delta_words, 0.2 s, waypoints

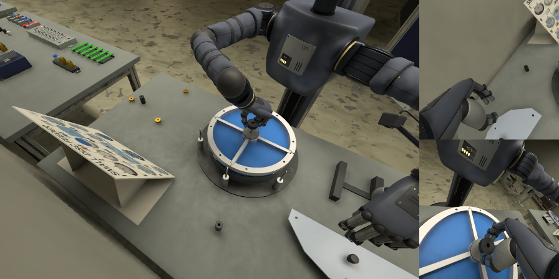R 155 485 437, 0 100 1, 97 0 25, 32, tips 15 24 124, 24 71 125, 6 71 125, -10 42 56, -22 42 51. L 295 399 96, 0 100 0, 79 0 62, 24, tips 15 -27 125, 24 -66 126, 6 -66 125, -10 -40 66, -22 -39 60. Base. Camera 641, 1 80 60, 100 -1 0

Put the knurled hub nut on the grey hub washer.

R right 3 down 3 near 4 tipaway 0 close 15t501519495i499490498m500489497r500500500l501500500 L left 1 away 1 open 1t500500500i500500500m500500500r500500500l500500500 B500500500
